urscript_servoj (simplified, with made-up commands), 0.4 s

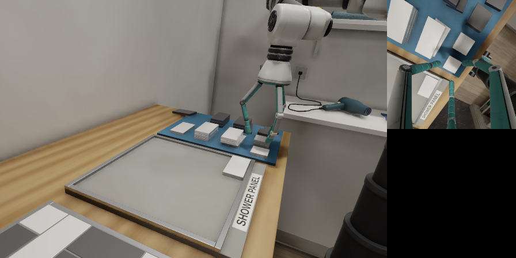R joints 98 29 -116 142 76 -72 -63, 333 -21 72, 1 0 -100, -100 6 -1, 64, tips 0 -39 200, 34 19 199, -33 19 199. Torso joints 465. Base. Camera 321 628 303, 30 -88 -36, -93 -35 8
servoj([1.7020, 0.5078, -2.0237, 2.4699, 1.3207, -1.2481, -1.1057])
rq_move(162)
set_thumb([0.000, -0.039, 0.200])
set_index([0.034, 0.019, 0.199])
set_middle([-0.033, 0.019, 0.199])
set_torso([0.465])
set_base([0.000, 0.000, 0.0000])

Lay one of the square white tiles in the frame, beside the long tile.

servoj([1.6563, 0.4943, -2.0583, 2.4521, 1.2623, -1.2403, -1.0838])
set_thumb([0.000, -0.038, 0.200])
set_middle([-0.033, 0.020, 0.199])
